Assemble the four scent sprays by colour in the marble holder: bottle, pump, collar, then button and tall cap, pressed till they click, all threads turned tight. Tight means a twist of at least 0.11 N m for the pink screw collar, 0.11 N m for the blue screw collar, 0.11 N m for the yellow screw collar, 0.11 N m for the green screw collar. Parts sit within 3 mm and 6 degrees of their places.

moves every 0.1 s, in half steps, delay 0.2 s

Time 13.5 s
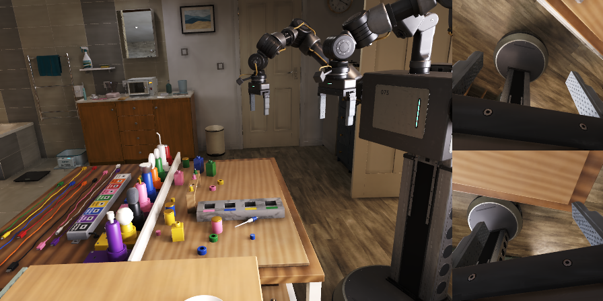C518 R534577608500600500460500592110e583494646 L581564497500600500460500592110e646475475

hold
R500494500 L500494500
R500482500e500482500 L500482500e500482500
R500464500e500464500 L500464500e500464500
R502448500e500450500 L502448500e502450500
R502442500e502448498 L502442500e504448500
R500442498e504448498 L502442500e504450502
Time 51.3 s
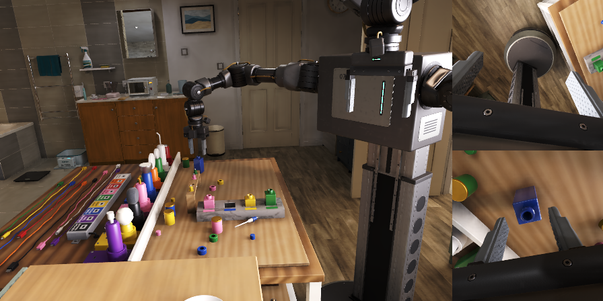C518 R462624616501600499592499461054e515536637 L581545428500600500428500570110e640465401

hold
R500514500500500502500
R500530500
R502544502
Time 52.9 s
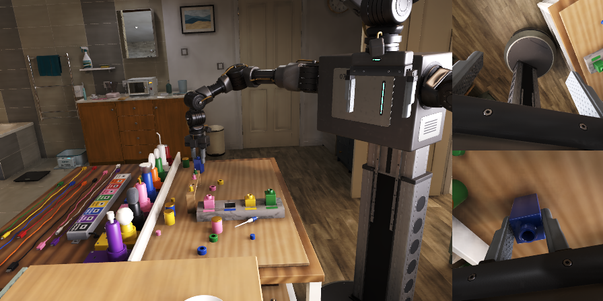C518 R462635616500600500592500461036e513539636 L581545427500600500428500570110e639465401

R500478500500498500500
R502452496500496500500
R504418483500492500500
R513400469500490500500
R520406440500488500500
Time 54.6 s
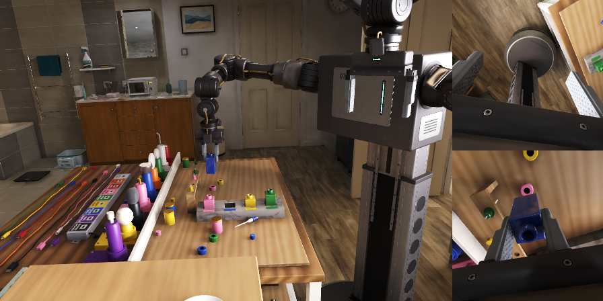C518 R481615559499600500599501484035e499527615 L581545427500600500428500570110e639464401

R540504379500490500500e464490385
R540504379498488500500e472492382
R538506382498488500500e480494377
R539512386500488500500
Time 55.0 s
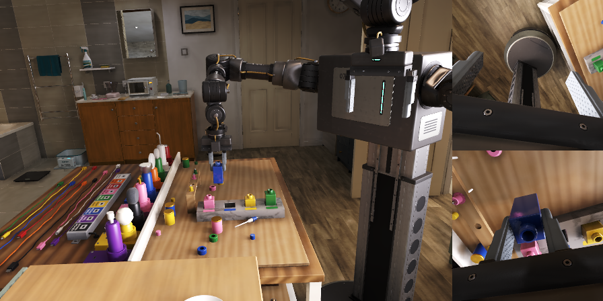C518 R488616536499600500600501491035e491525595 L581545427500600500428500570110e639464401

R537520390500490500500
R529532413500492500500
R518540442498494500500
R510532475
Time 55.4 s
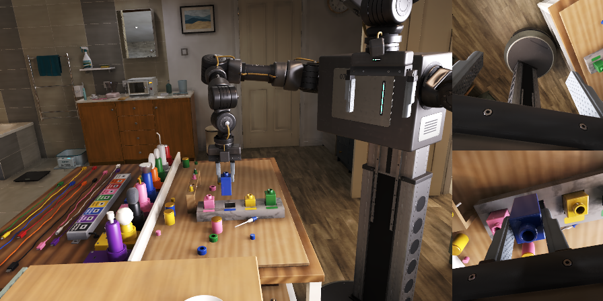C518 R495619515499600500600501499035e488525572 L581545427500600500428500570110e639465401

hold
hold
R500498502
hold
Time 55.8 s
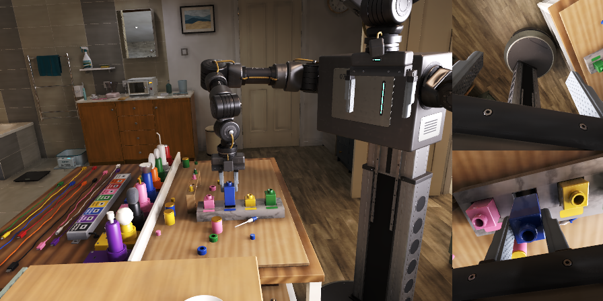C518 R497624510499600499600501501035e488530564 L581545427500600500428500570110e639465401

R500506500
R499520506
R499532508502500500500
R499534506
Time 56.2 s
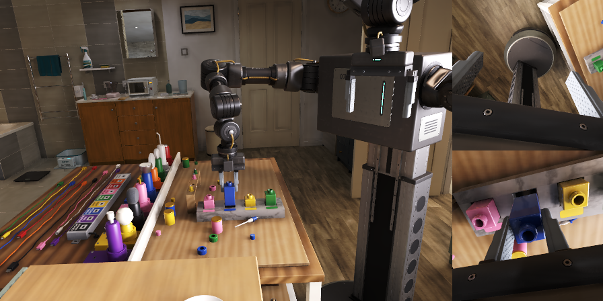C518 R497625510499600499600501501035e488530564 L581545427500600500428500570110e639465401

R502530502
R502526500
R502518500
hold
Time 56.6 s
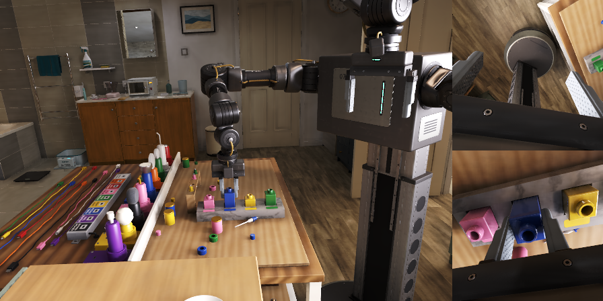C518 R497631511499600500600501500035e488534564 L581545427500600500428500570110e640465401

R502508502500502498500
hold
hold
R502504500
